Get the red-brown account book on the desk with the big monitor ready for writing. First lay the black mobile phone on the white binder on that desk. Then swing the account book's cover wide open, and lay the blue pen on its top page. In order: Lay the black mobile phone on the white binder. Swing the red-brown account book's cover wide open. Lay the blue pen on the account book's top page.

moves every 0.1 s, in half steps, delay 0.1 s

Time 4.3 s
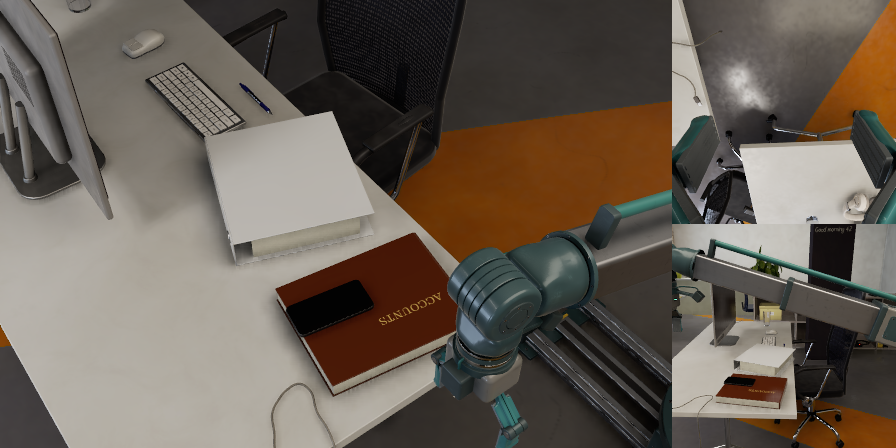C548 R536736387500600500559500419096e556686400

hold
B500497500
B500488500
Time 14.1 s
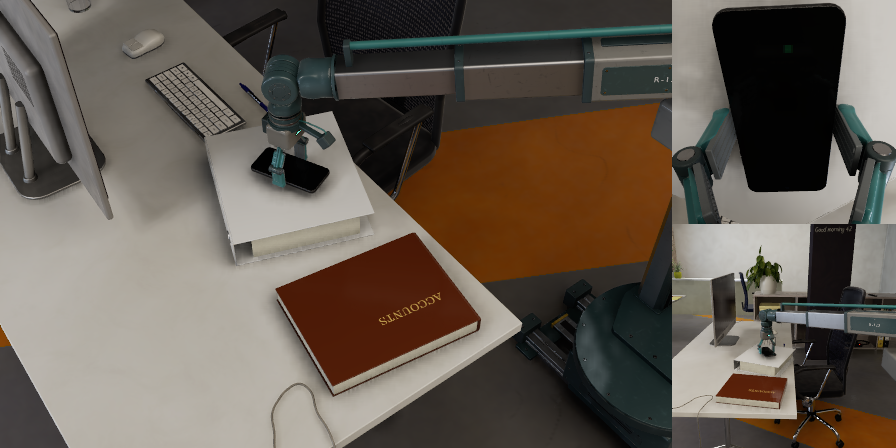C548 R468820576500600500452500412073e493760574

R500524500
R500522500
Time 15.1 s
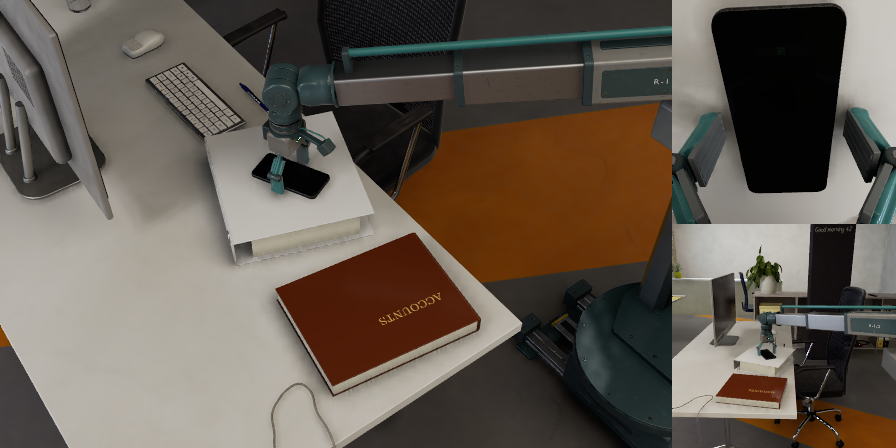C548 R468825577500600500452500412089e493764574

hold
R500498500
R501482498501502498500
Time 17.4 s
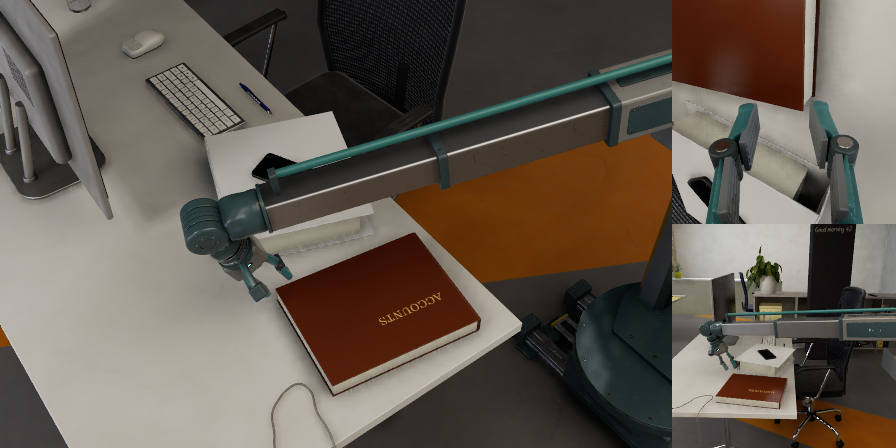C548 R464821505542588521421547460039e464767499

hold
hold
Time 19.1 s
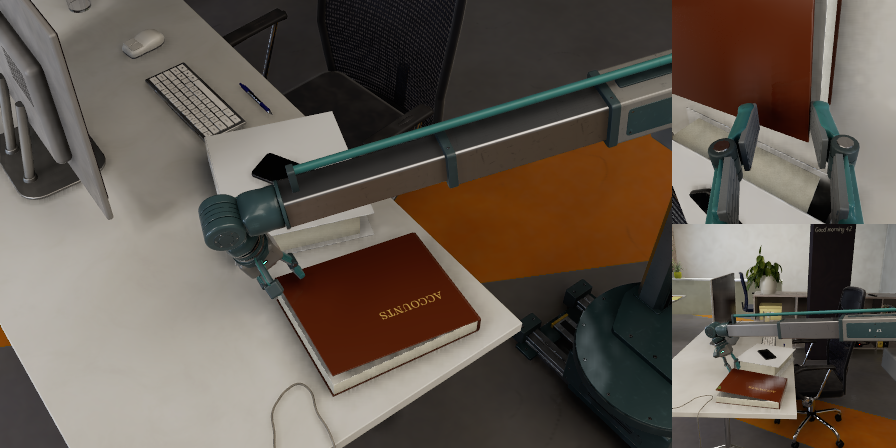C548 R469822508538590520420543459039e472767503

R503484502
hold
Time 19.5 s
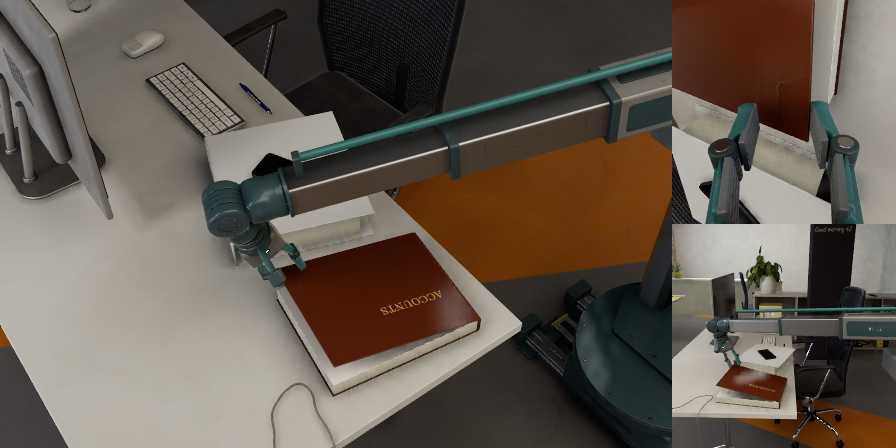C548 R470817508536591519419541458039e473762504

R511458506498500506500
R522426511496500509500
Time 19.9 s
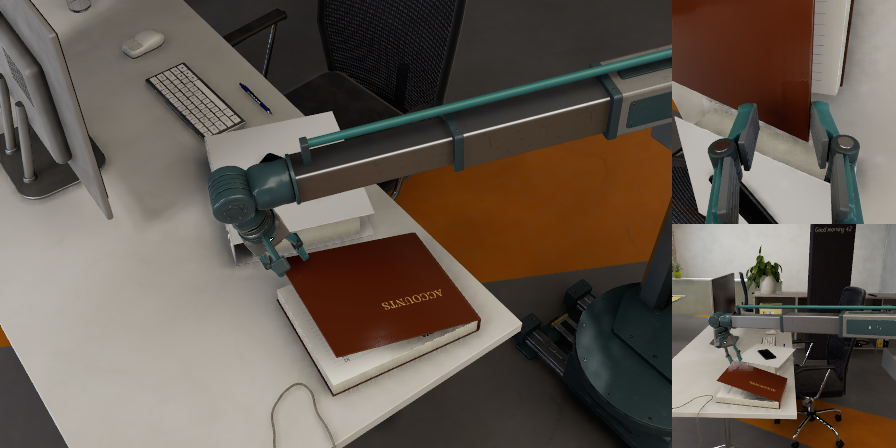C548 R472809509533593517417537458040e476756505

R557384528494500515500
R568386533494500515500
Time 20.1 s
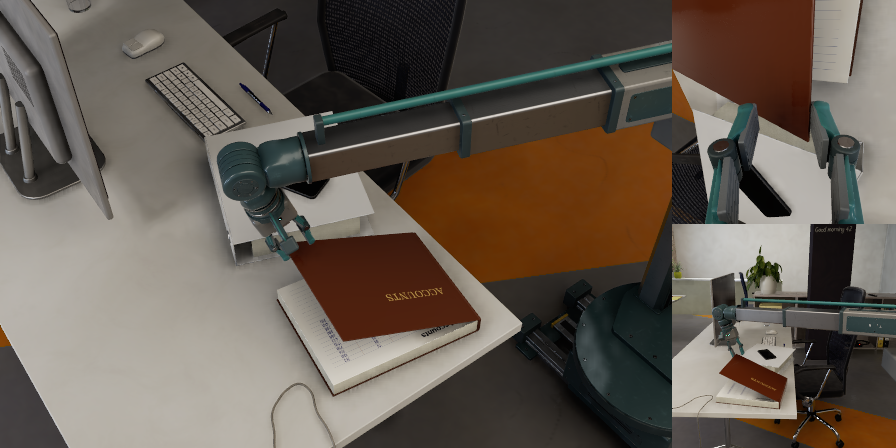C548 R475799511529595515416533457040e481747508

R577394538494500515500
R586404542492500514500
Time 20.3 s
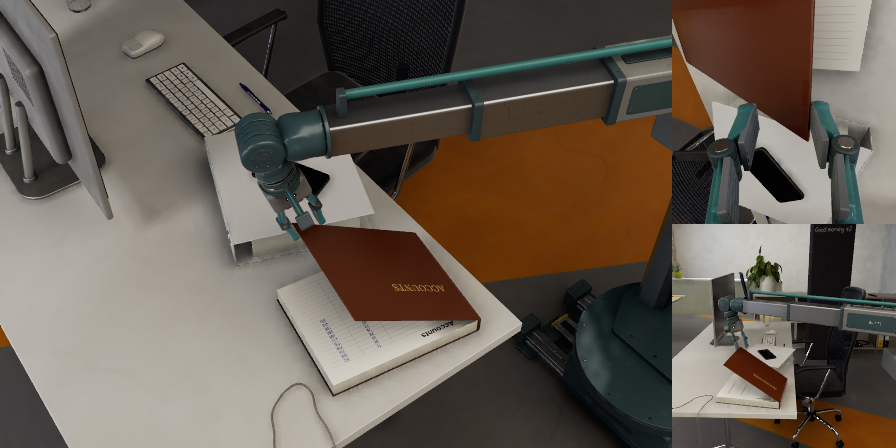C548 R481789514524596513414527456040e489737511

R595414546493500512500
R602426551494500511500
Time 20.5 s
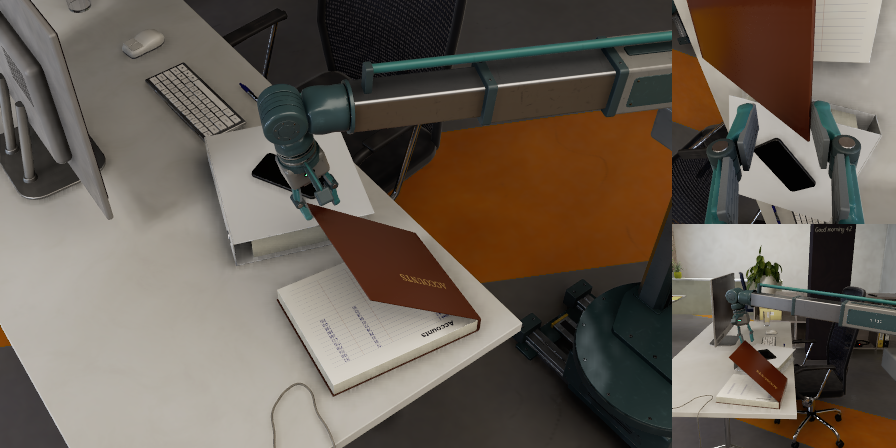C548 R488780517519598510413521455041e499728516

R608434553494500511500
R609442554491502508500
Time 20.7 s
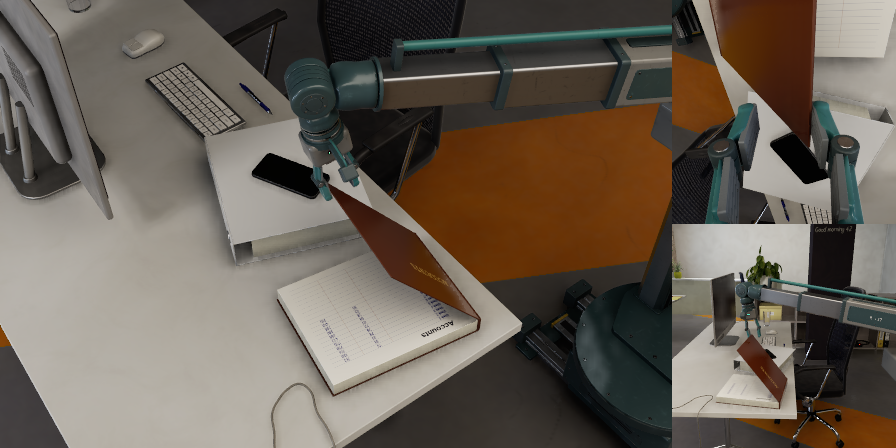C548 R496773522516598508412518455039e509721521

R611446555488502509500
R612454557484502505500
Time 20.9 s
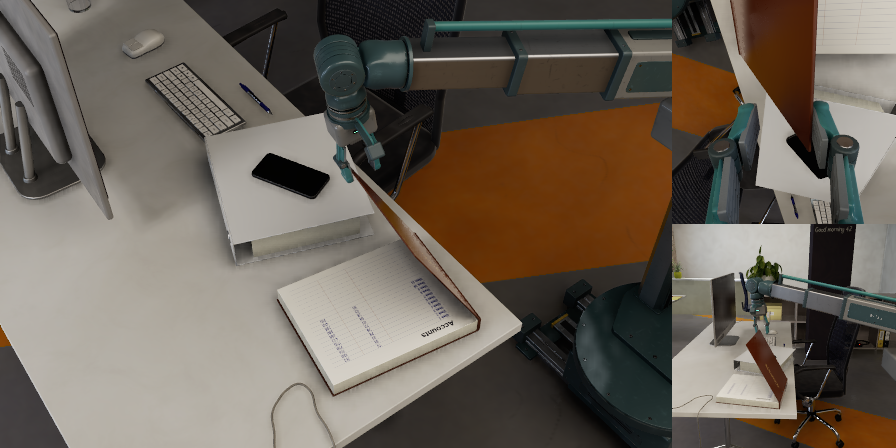C548 R506768527513599505412514455039e520716526

R613460559482502504500
R614468561478502503500
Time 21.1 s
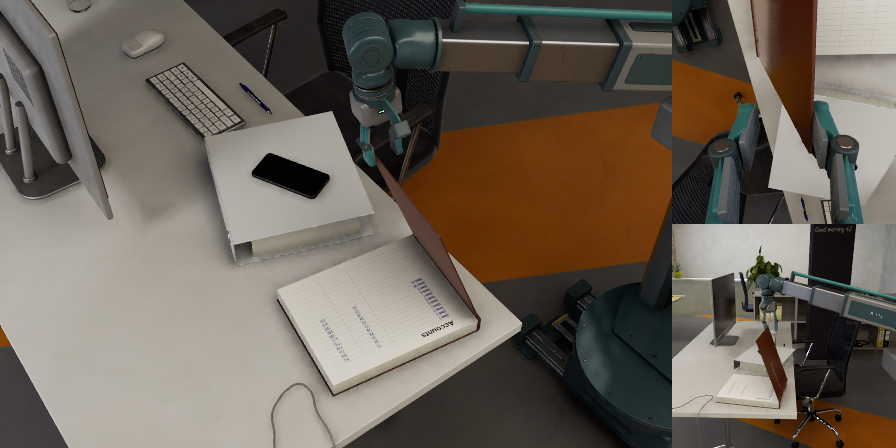C548 R516764532511599500411510455039e531713533

R616476562476500502500
R618488563470496503500
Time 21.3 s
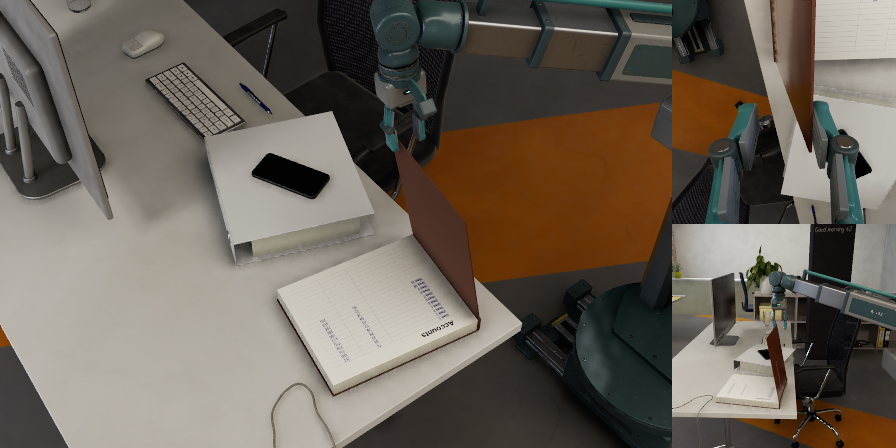C548 R526761537510599493411505455039e542710541

R618500563468492503500
R615514563465488506500
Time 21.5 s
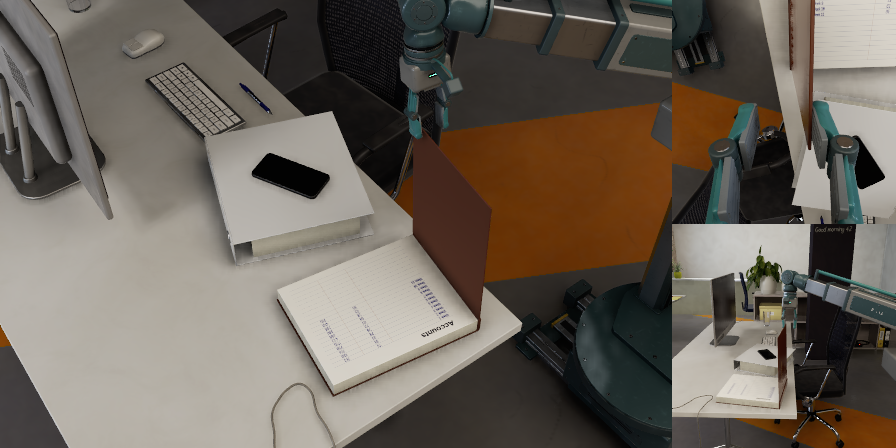C548 R536760543509598484411501454039e552710550

R612524561463486510500
R605534556463482512500
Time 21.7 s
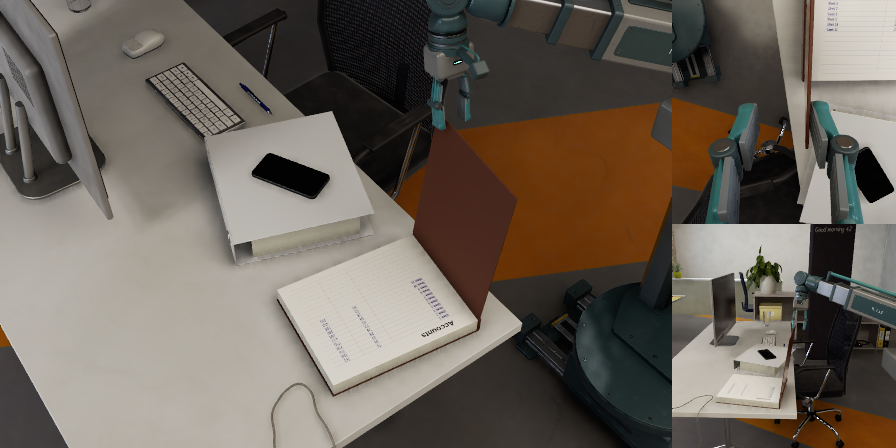C548 R546762549508596474413494451039e563712560

R596542552463480512500
R584546545463476512500
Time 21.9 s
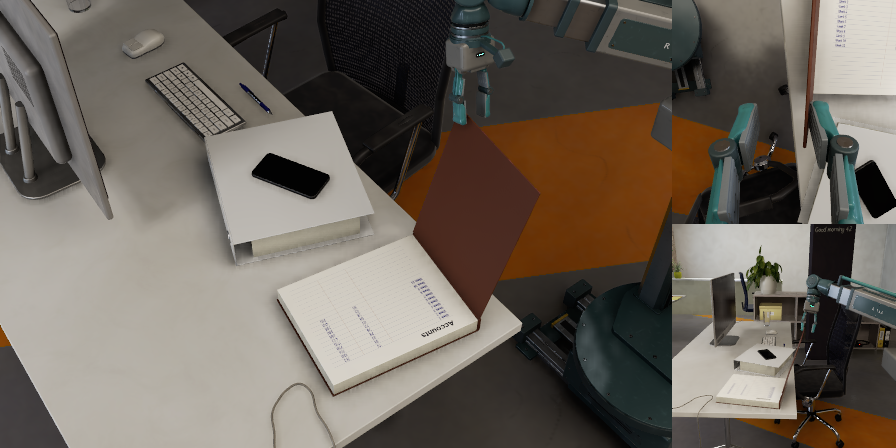C548 R555765554506593463416484447039e574716569

R573550540464476511500
R568552536466474512500
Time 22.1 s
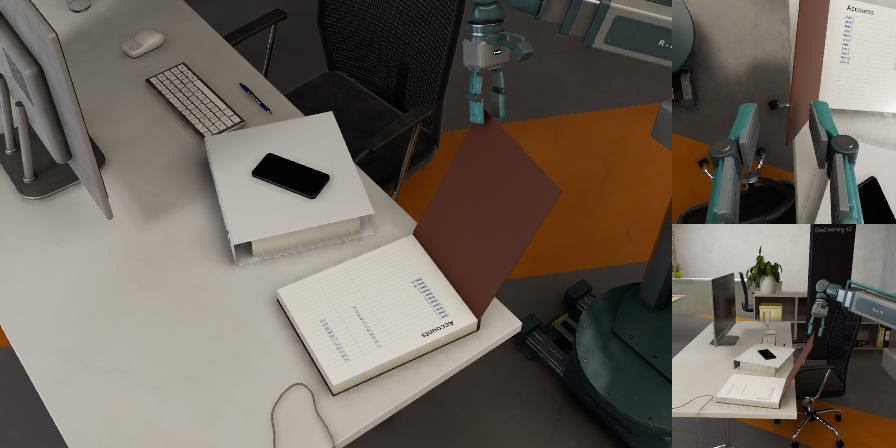C548 R562769558505588453421475444039e582721577

R565556536469472512500
R562558534470470513500
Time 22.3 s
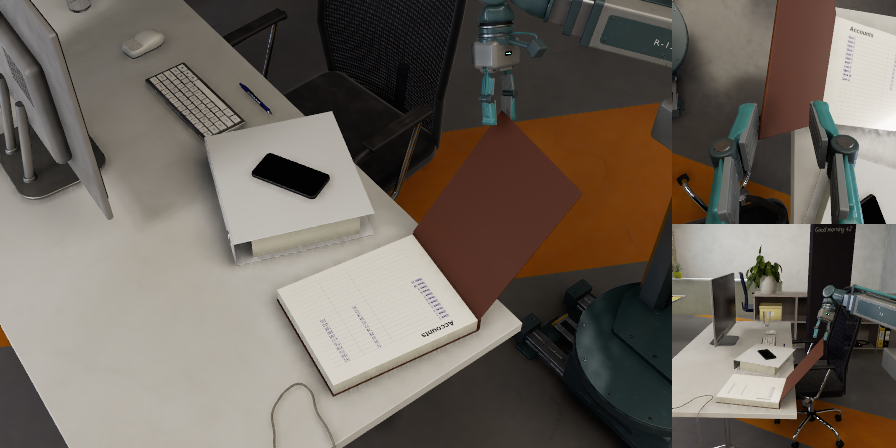C548 R568773561506583445427466441039e587727583

R558562533470468513500
R554564531472468514500
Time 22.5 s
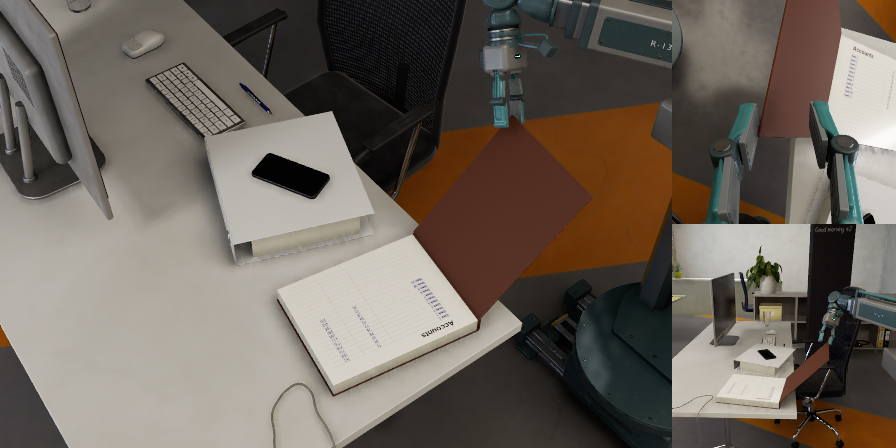C548 R573779564509578438434458438039e591734589

R540554523479474512500
R523532512490484507500
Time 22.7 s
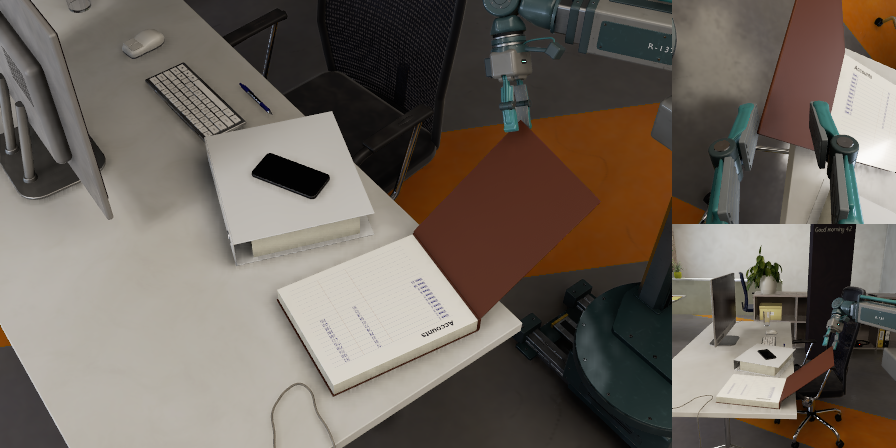C548 R578784567512572432442450436039e594741594

hold
R502502501
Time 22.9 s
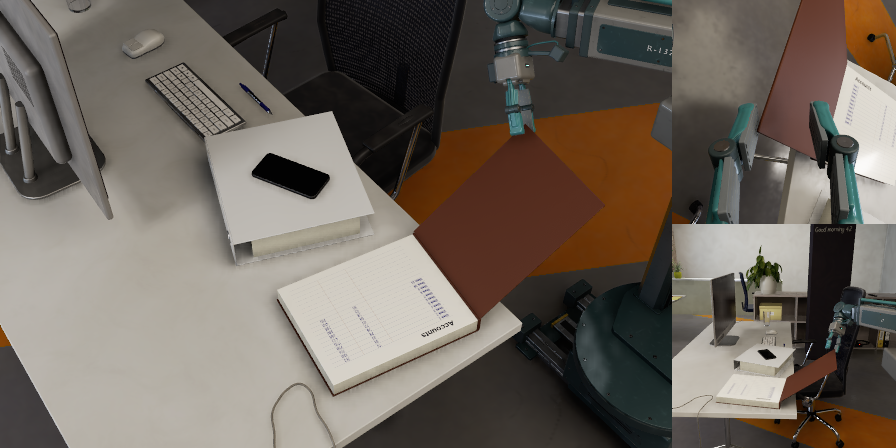C548 R580787568513570430445446436039e595745597

R500500500
hold
hold
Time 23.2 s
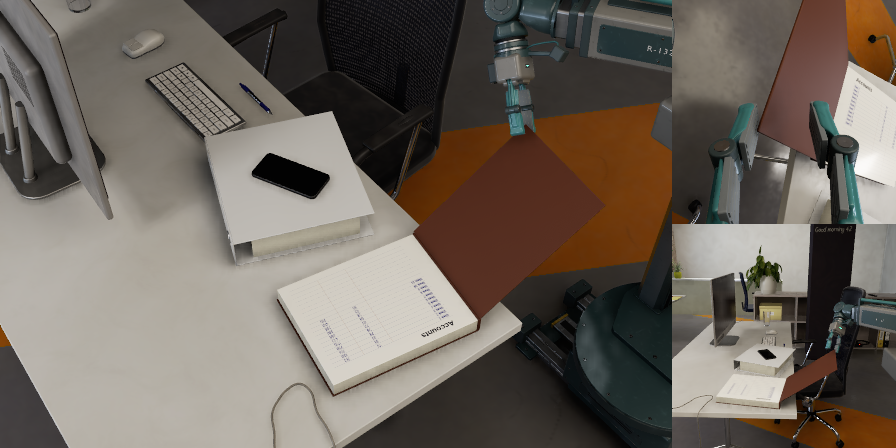C548 R580787568514571431446447435039e595745597

R502516504499496504500
R503538510496492509500
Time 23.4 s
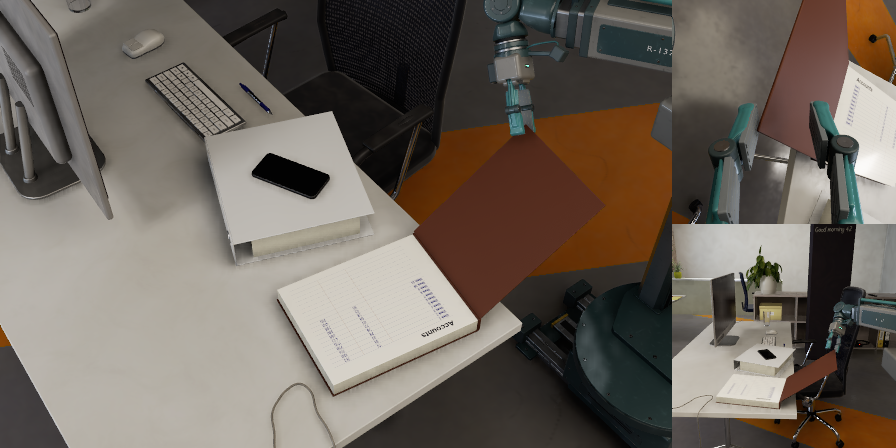C548 R580787568514571431446447435039e595745597

R503570510492486517500
R500596507489480524500
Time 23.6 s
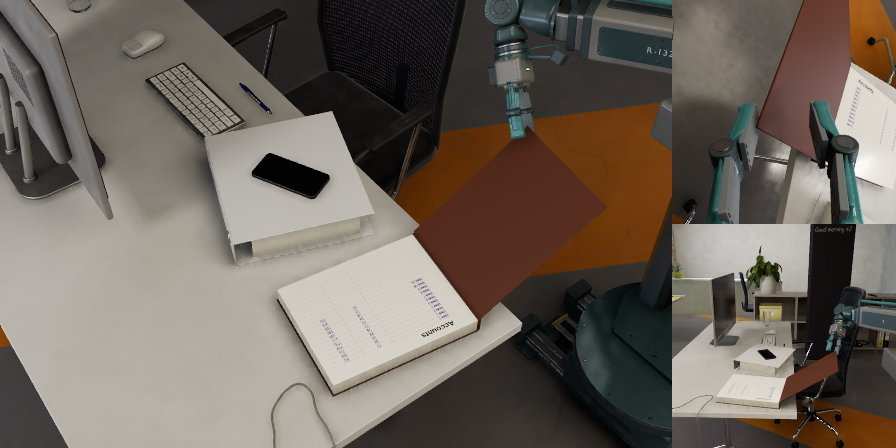C548 R580791569513570430449444434039e595747597

R499610502490476530500
R497612498490476533500
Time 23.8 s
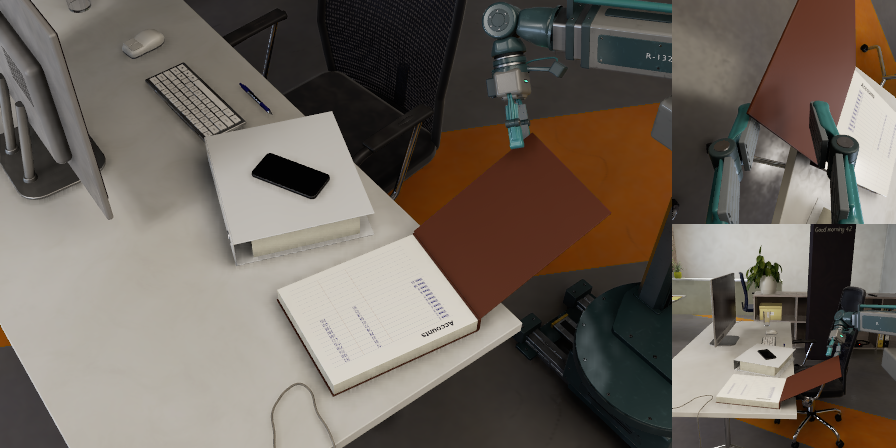C548 R580799569513568428458438434039e595754599

R495604496492476534500
R495594496495478534500
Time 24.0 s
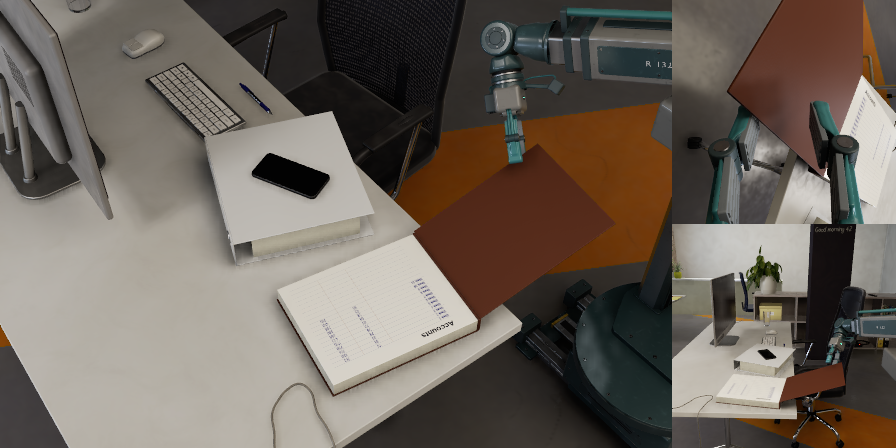C548 R580809569511567427469432433039e595762600

R495580496497480530500
R498566496497484528500
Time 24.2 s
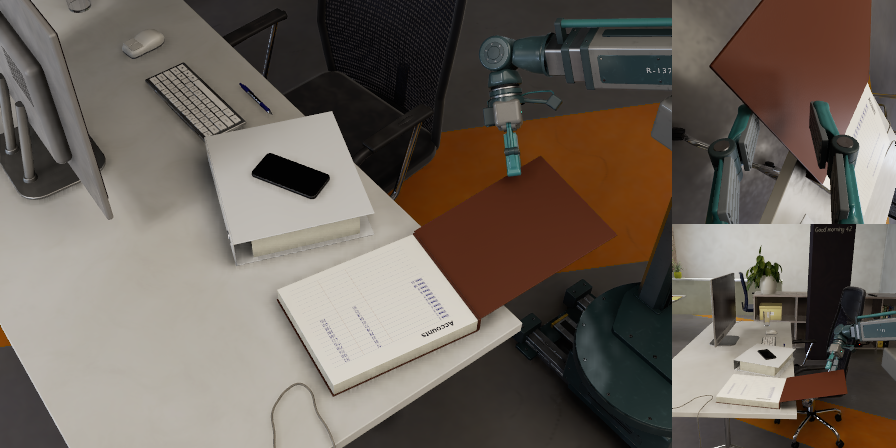C548 R580818569509567426481428433039e595770600

R500550497499488522500
R500536500500492517500
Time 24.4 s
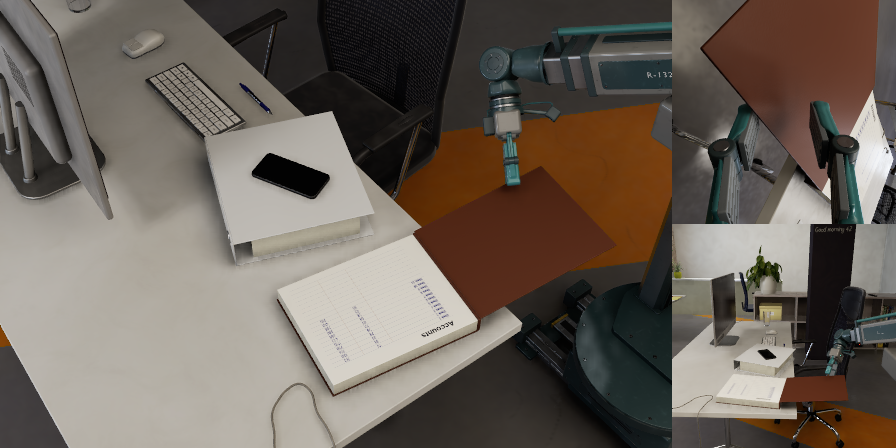C548 R579823569508566426490426433039e595775600

R500522500500494510500
hold
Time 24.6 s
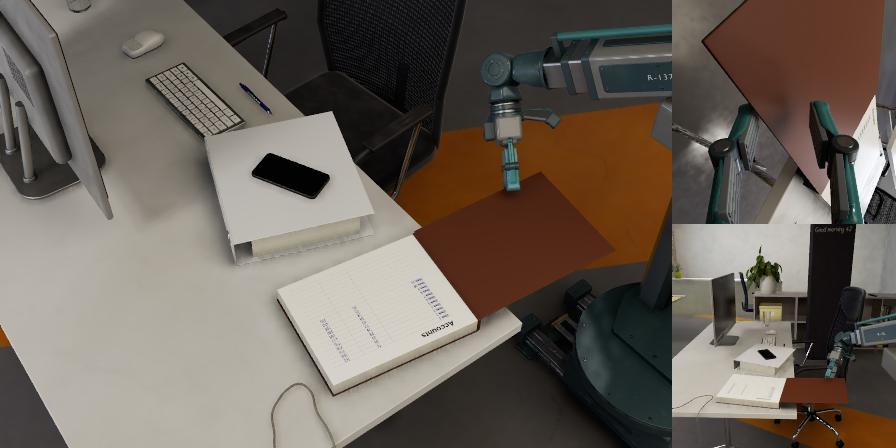C548 R580826569506567426495426433039e596778600

hold
hold
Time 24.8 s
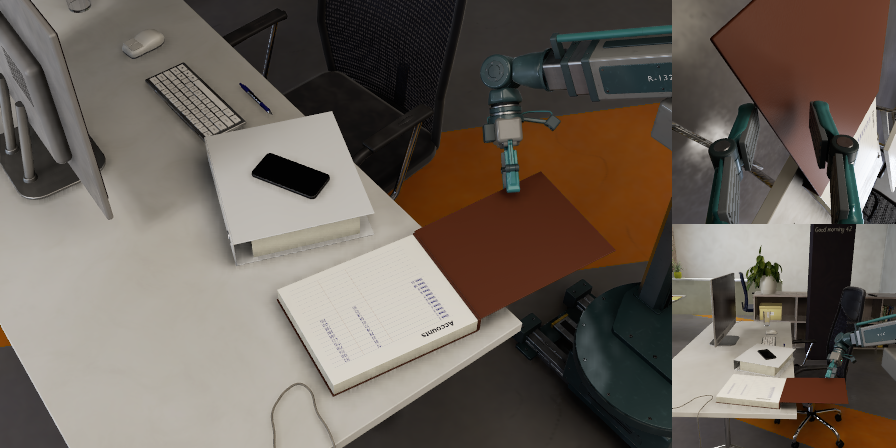C548 R579827569506566426497426433039e596779600

R501498518
R500492533500502500500
R500468537504506498500
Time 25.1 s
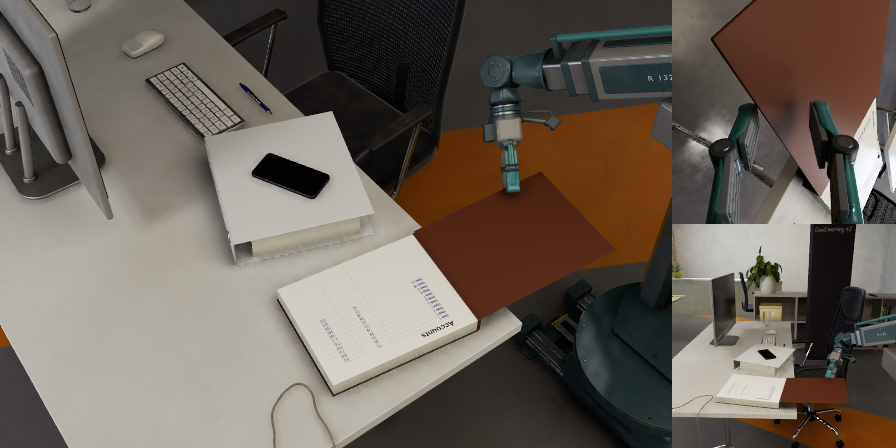C548 R580827569506567426497426433039e596779601

R496442529508510496500
R480418527515516494500
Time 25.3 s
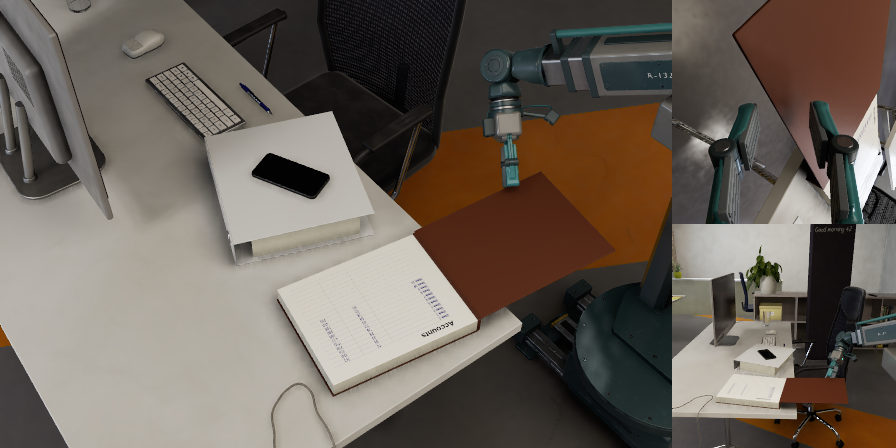C548 R579825573505567426496426433039e596778604

R457412530519520492500
R428428543520522493500
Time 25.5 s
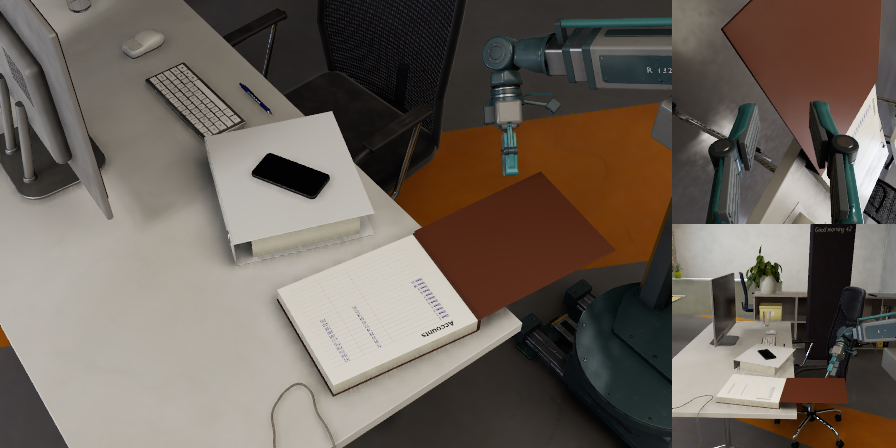C548 R578819575504570428492429430039e597771604

R405450556519522492500
R389468565518520493500
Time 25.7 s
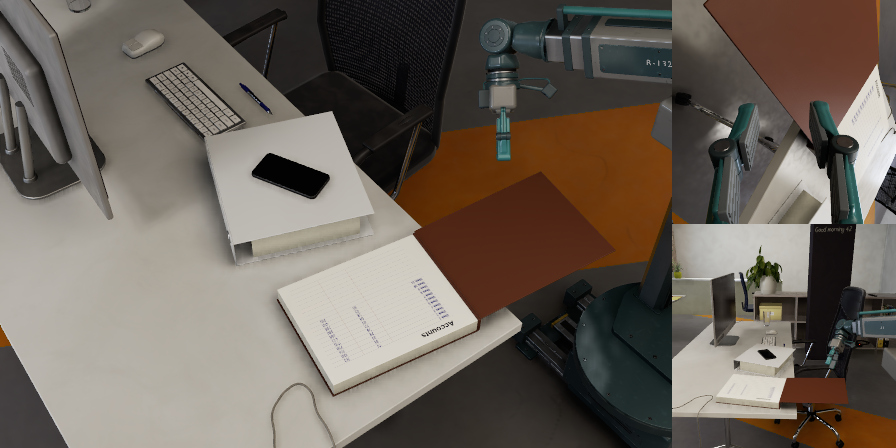C548 R573811578501574433486434427039e594763605

R383476570516518492500
R383482570518520493500
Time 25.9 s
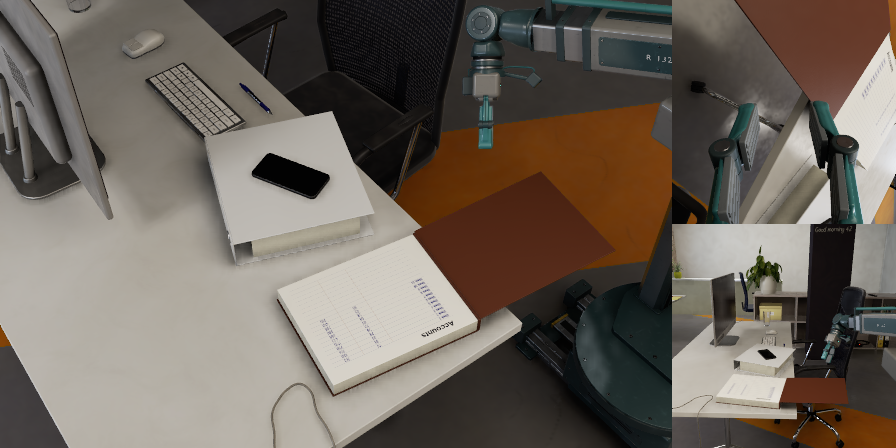C548 R564808584498578437480438424039e586759608

R384488571519522492500
R386494569520524493500
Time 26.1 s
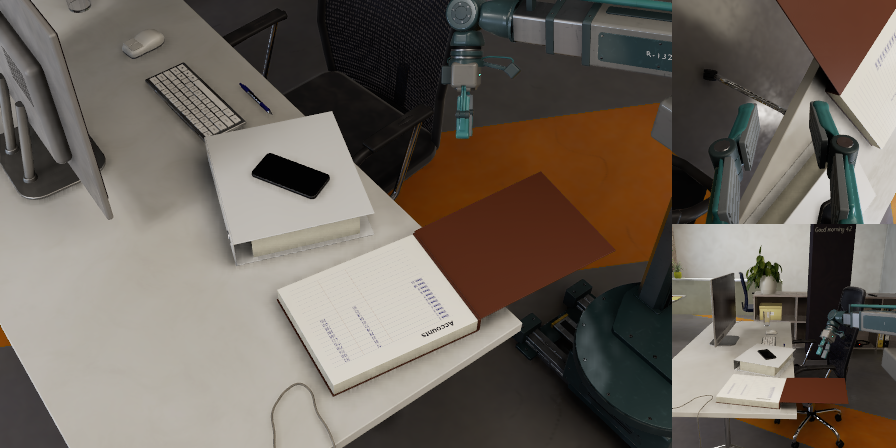C548 R554806590497581441474443422039e577756611

R386498569520522493500
R384500568520522493500
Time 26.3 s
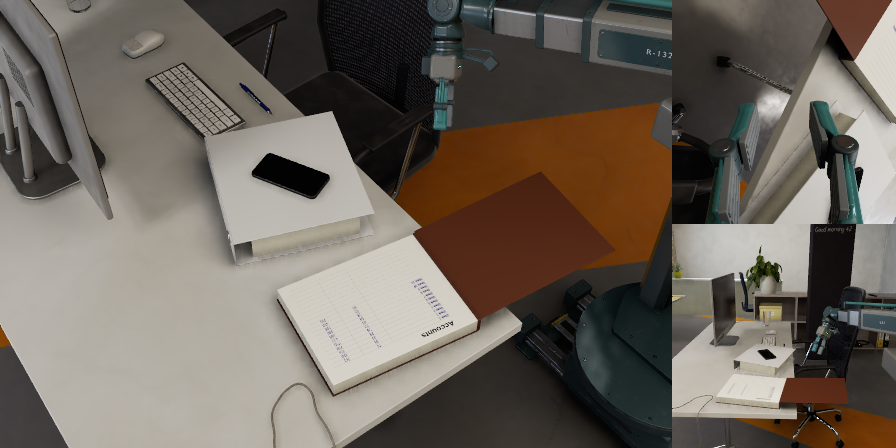C548 R543806596495584447467448421039e568754615

R383500570519522492500
R383500570519522492500
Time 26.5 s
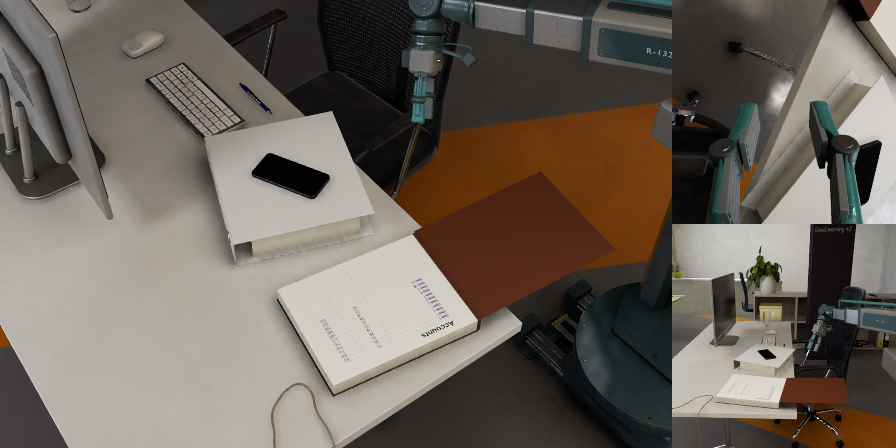C548 R533806602494588452461454420039e559753618

R384502571519520492500
R384502571518520493500
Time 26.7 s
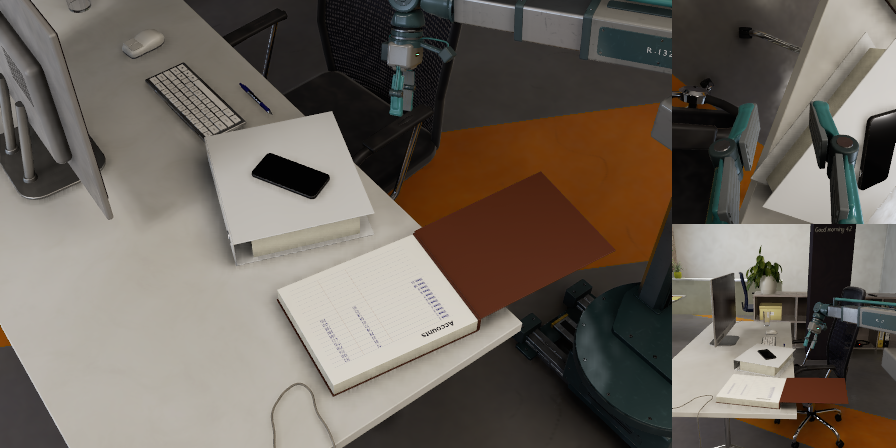C548 R523806608493590458454459421039e549752621

R384500571519520494500
R384500571520522493500
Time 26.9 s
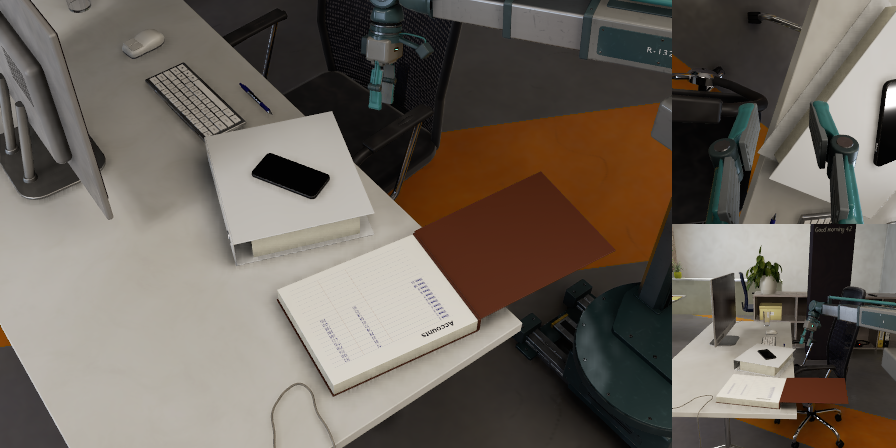C548 R513806614493593463449465422039e539751624

R386500569520522493500
R386504569522526491500
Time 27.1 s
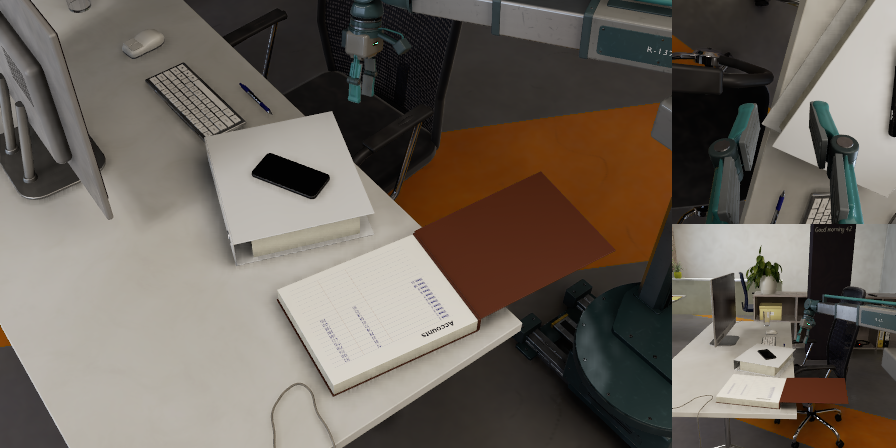C548 R502806620493595469443471423039e529750627

R386506569524526491495
R387510571523524490500
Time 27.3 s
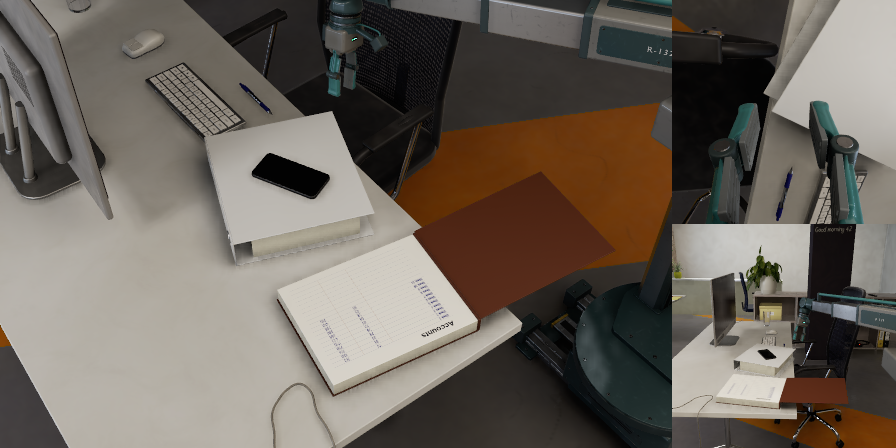C548 R492806626493597475437477426039e519749629

R386512569520520493500
R387514571516518495500
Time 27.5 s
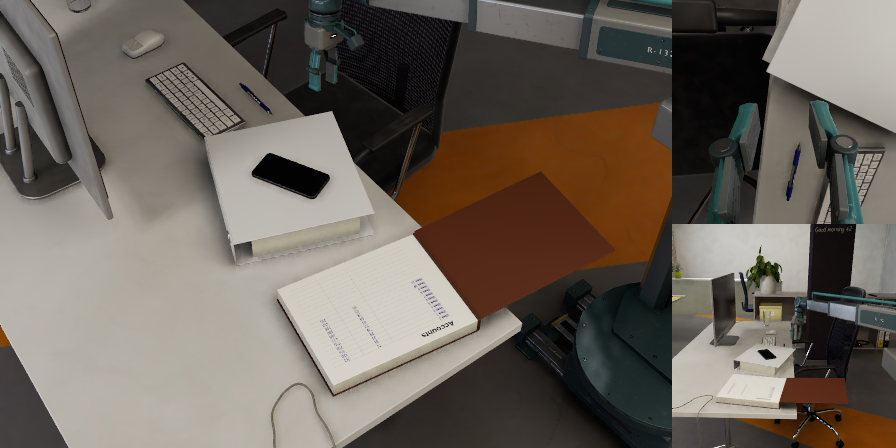C548 R482807632495598483431484430036e508749631

R387518568516518495500
R391520566515518494500
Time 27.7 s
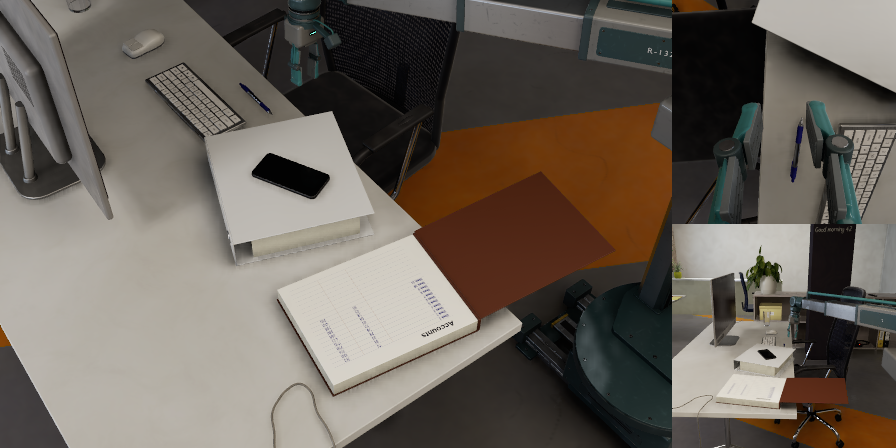C548 R472808638496599489427489433034e497750634

R399522562515516494500
R419520552514514495500
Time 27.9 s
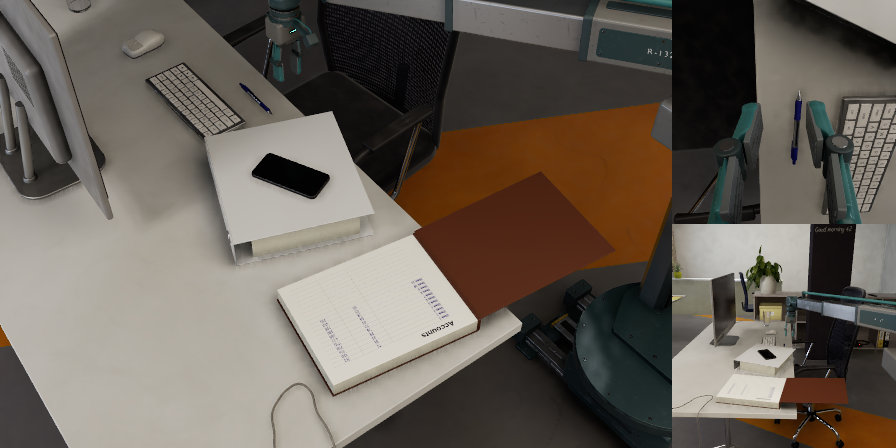C548 R462809643498600493423494437034e487751637

R442516537510510497500
R468508519506506499500
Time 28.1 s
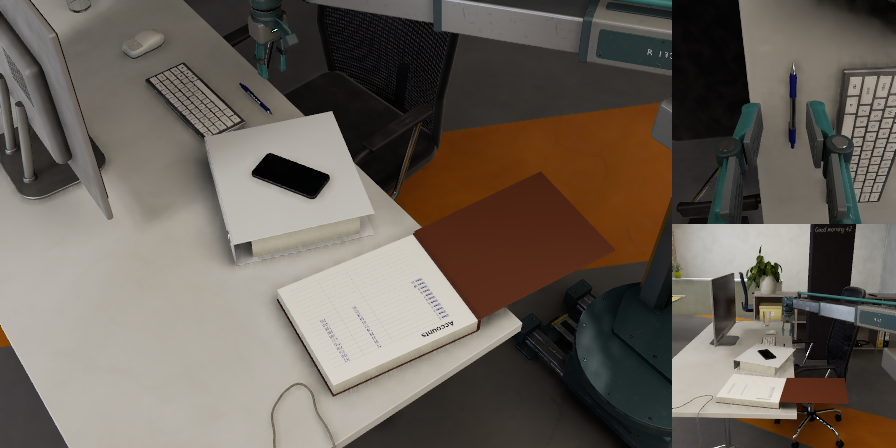C548 R454811648499600498420498440034e478753640

R487502508503502500500
hold
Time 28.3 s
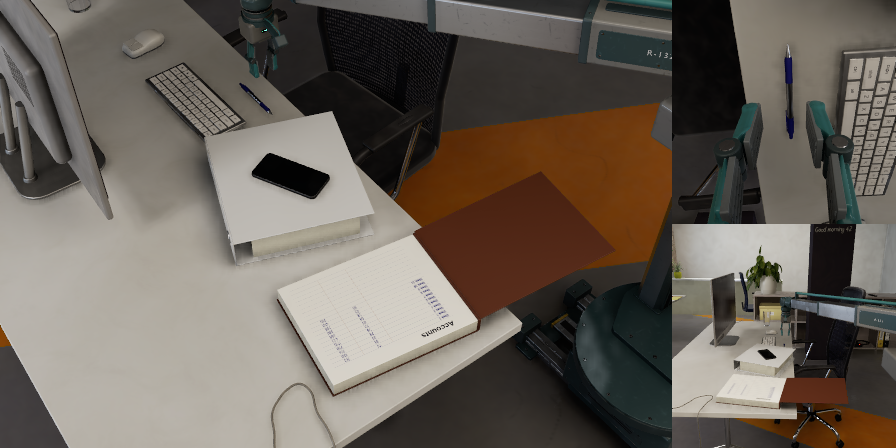C548 R450812650500600500419500442034e474754641

R500500500
hold
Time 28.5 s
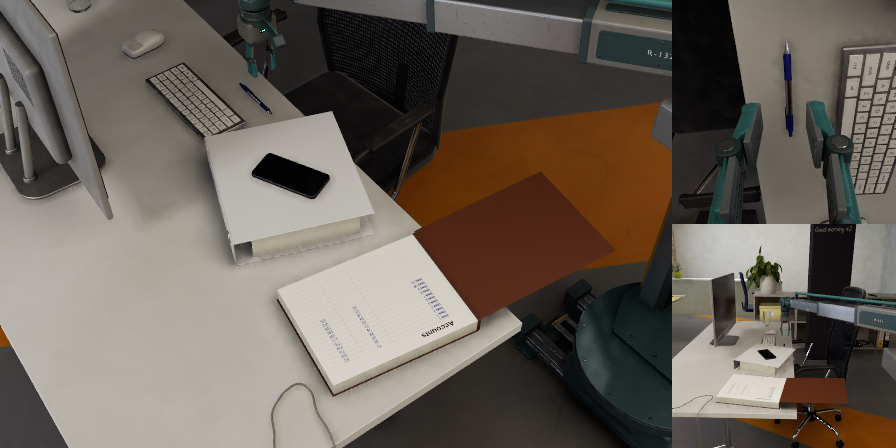C548 R450812651500600500419500442034e473754641

R499504502500500500496
R495516506
R489532514
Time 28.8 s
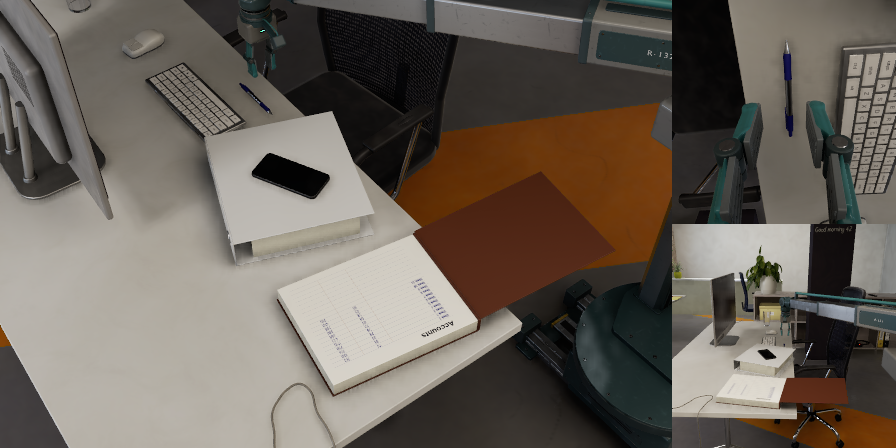C548 R450813651500600500419500442034e473754641

R479558524
R472576531
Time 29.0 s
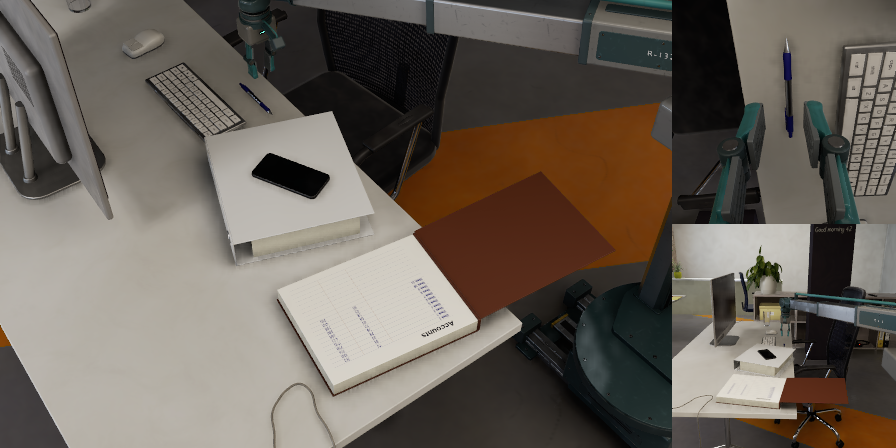C548 R449815651500600500419500442030e472756642

R470584533500498500500
R474582531
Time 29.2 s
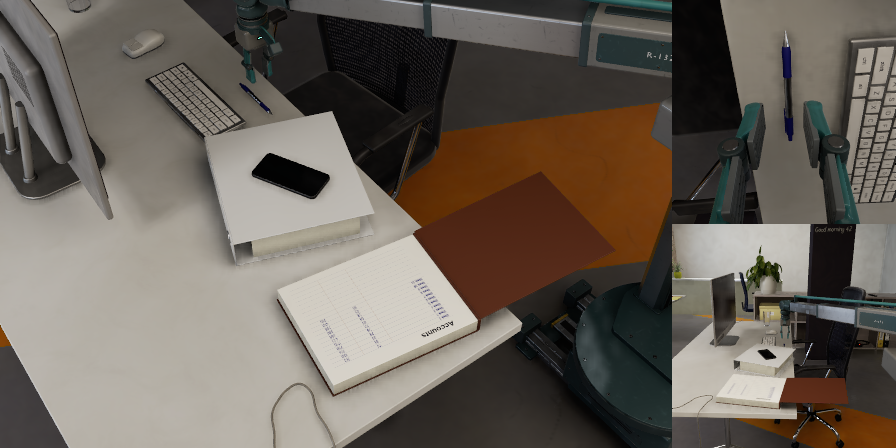C548 R447821654500600500418500442030e470761644

R482572521
R490564510
